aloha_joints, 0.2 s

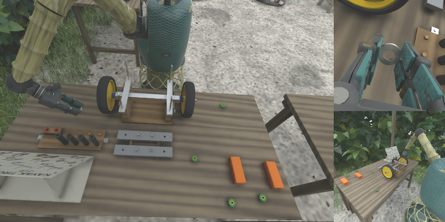R joints 140 13 -39 98 49 -82 26, 647 -491 98, 6 69 -72, 100 -7 2, 29. Torso joints 445. Base. Camera 1142 -130 768, -57 11 -82, 9 99 8
[2.452, 0.227, -0.683, 1.717, 0.855, -1.430, 0.457, 0.26, 0.445, 0.000, 0.000, 0.000]

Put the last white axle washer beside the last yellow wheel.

[2.477, 0.379, -0.641, 1.735, 0.863, -1.582, 0.438, 0.17, 0.445, 0.000, 0.000, 0.000]
